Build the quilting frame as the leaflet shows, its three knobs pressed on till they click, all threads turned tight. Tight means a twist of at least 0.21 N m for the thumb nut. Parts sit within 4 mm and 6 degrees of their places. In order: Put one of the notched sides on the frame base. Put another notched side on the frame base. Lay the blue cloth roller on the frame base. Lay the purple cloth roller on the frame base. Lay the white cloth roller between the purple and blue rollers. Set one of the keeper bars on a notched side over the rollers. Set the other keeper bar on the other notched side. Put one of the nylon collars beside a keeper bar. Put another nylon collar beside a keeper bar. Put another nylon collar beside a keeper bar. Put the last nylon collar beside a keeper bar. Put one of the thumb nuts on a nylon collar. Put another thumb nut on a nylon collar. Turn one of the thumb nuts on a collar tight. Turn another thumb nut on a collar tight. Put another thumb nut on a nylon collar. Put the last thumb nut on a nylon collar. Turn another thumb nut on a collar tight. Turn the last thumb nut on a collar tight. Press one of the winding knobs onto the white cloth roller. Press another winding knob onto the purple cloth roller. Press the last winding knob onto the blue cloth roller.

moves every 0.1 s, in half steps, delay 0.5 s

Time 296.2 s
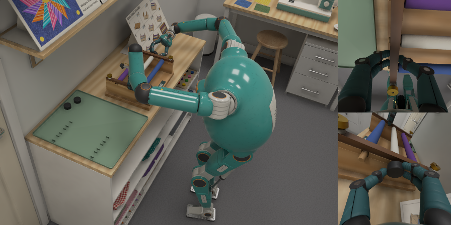C544 R508826709447532421420450534033t500475645i512524646m488526646e606783735 L480820623500600500539500592015t500516645i512484647m488484646e496768550

R514488536 L506452472500480500500
R513464527 L512460439500456500500
R500444514508496497500 L517474414500440500500
R479438504519490492500 L519480403499432498500t500501500
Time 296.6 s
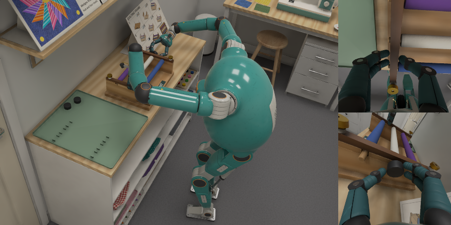C544 R509826710447532421420450534043t500470645i512529647m488531646e607783735 L480819623500600500539500592024t500520645i512479647m488479646e496767550

R457450497533484488500 L519484403499432498500
R441470494545478484500 L520486407499434498500
R430482492554474483500 L518486408499434498500
R422484492559472484500 L519484406499432498500
